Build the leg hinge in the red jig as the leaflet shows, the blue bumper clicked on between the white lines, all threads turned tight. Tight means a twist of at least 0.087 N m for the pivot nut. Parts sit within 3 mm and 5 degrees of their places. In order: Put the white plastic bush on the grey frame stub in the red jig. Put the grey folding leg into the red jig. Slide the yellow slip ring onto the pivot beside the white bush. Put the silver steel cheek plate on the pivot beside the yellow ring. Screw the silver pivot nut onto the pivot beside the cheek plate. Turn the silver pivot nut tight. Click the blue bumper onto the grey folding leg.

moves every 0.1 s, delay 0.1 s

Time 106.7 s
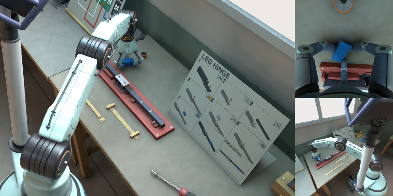C547 R481789570500600500518500402042t500471632i525514633m475514633e456704489

Rt500506500i495497500m504497500
Rt500506500m504497500
Rt500501500i499500500m504497500
Rm505497499
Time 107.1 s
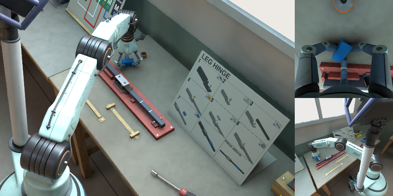C547 R481789570500600500518500402036t500474633i522513633m477513633e456704489

Rt500499499m505497499
Rt500505498i494496497m505497497
Rt500513493i483490489m514491490
Rt500520488i476485480m523486480
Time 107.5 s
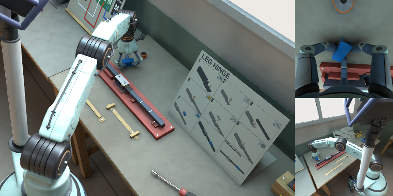C547 R481789570500600500518500402033t500473633i520513632m481512633e456704489

Rt500521487i477485480m523484479
Rt500524486i485484487m517484485
Rt500525484i492485494m509484492
Rt500523485i488486489m512485488
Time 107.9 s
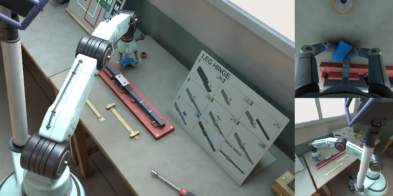C547 R481789570500600500518500402019t500474633i507512626m493512627e456704489

Ri488485487m512485486
Ri488485485m513484484
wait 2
R500490500500499500500
R500478500500497500500
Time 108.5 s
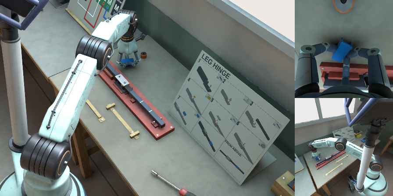C547 R481789570500600500518500402019t500474633i507512627m494512628e456704489

R500472500500491500500
R500472500500485500500
R501473498500482500500
R502476494500482500500
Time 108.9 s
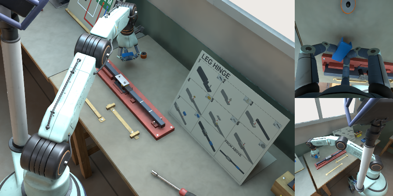C547 R481777569500600500534500406019t500474633i507512627m494512628e455699487

R504482489500482500500
R506488483499482501500
R508493478499482501500
R509498475500482500500t500522485i487484484m513484483
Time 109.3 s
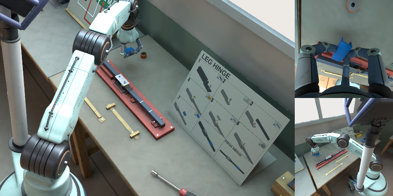C547 R482770565500600500555500417019t500474633i507512627m494512628e456693483

R509500473500482500500
R509500472500482500500
R509500472500483500500
R509500472500483500500
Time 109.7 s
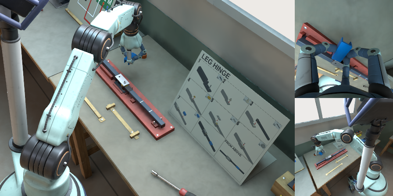C547 R487770553500600500576500435019t500474633i507512627m494512628e458682475

R509500472499482501500
R509500473499482501500
R509500473500482500500
R509500473500482500500
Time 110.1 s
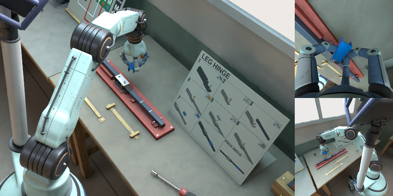C547 R491770540499600500592501461019t500474633i507512627m494512628e460673464

R509500473500483500500
R510500473500483500500t500522486
R509500472499482500500
R509500472499482500500
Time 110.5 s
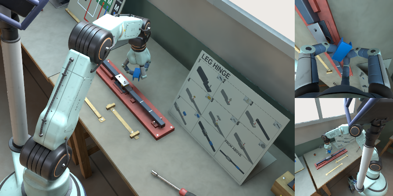C547 R495770529500600501599500484019t500474633i507512627m494512628e461669459

R509500473500482501500
R509500473500482501500
R510500472500482500500
R509499473500483500500
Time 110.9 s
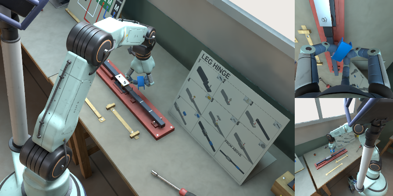C547 R499770517499600500599501512019t500474634i507512627m494512628e461664451

R509500473499482500500
R509501473499482500500
R509502473500482500500
R508504475500483500500
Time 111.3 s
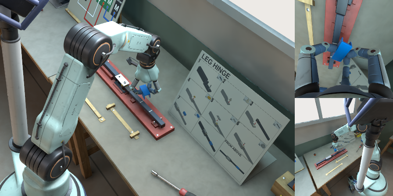C547 R503770505500600500593500538019t500474634i507512627m494512628e461661445

R506505484500487500500
R502506493499491500500
R500504498499495500500t500522487i487484483m513484482
hold
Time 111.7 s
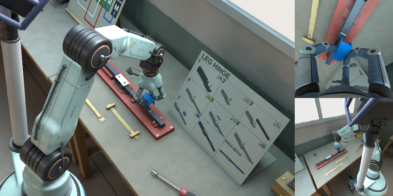C547 R505772497500600500582500557019t500474634i507512627m494512628e462659441

hold
hold
hold
hold
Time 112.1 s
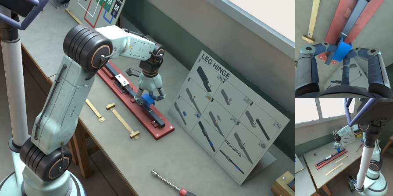C547 R505772497500600500582500557019t500474634i507512627m493512628e462659441

hold
R497502497507500497500
R493504493514500493500
R492504491515500492500
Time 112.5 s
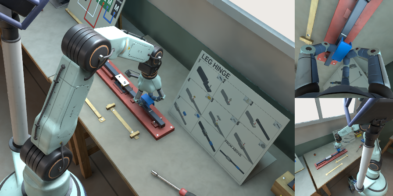C547 R505773497503600507582494557019t500474634i507512627m493512628e461658440

R494505493512500494500
R497506497
R500505500
R502503502500500500500
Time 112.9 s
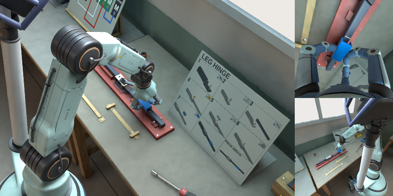C547 R503775495510597520581480555019t500474634i507512627m493512628e456654433

R503501502500500501500
R503501502498499504500
R503502503495499507500t500523484i488485487m512485486
R504504504492499508500
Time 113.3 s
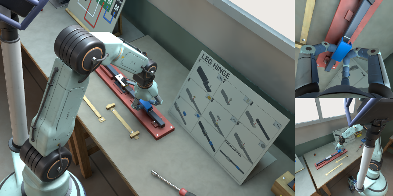C547 R504776495506598518581485556019t500474634i507512627m493512628e458655434

R504505503491499509500
R503507503490499507500
R502508503491499503500
R500509502492499499500
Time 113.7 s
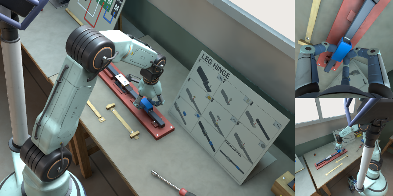C547 R504779496494600503581503558019t500474634i506512627m493511628e464661443

R499509502494500497500
R500506501496500498500
hold
hold
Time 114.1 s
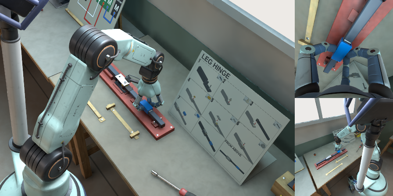C547 R504781496497600497581504558019t500474634i506512627m493511628e465663445

R500501501
R499501502
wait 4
Ri488485486m513485485
hold
hold
R500504501
R500508501
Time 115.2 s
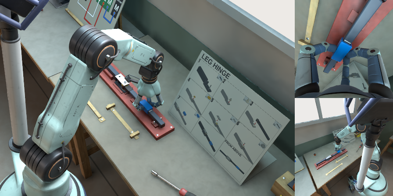C547 R504781496497600497581504558019t500474634i506512627m493511628e465663445

R500511501
R500514501
R499517501
R499518502i489486489m512486488
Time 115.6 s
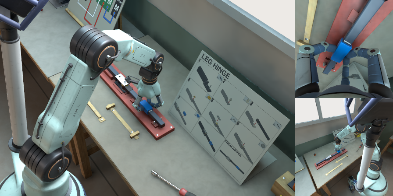C547 R504783496497600497581504558019t500473632i506511626m493511627e465663446

R500517502
hold
hold
R500511501
R500505501
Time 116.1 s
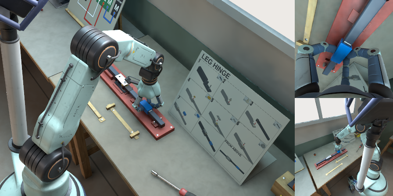C547 R504783496497600497581505558020t500473630i507511626m493511626e466664446

R500501501
R500497501
R500495502i488485487m512485486
R500495502i488485485m513485484
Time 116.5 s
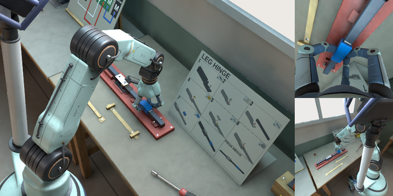C547 R503782496497600497581505558019t500474632i506512628m493512628e465663446

R500496502
hold
hold
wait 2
R500501501
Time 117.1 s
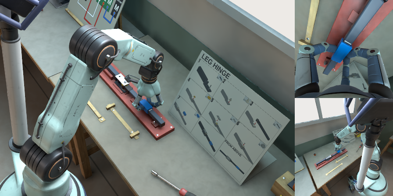C547 R503781496497600497581504559019t500474632i506512628m493512629e465663445

R500503501
R499503501
hold
hold
